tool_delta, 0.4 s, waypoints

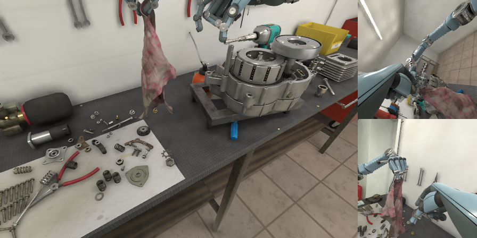R 77 126 457, -42 85 -32, -82 -21 53, 21, tips 17 58 128, 16 119 128, 7 70 82, -10 63 72, -21 61 63. L -66 71 414, 26 90 36, -97 26 5, 0, tips 15 -78 126, 19 -89 127, 7 -72 68, -10 -65 58, -22 -63 51. Head -19 41. Camera 1356, 0 66 75, 100 0 0

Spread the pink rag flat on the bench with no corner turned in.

R499500499500500500498t499502501i500500499m500498499r500500500l501500500 L500499500500502499500t502484493i502517492m500503499r500500500l501501500 E501500
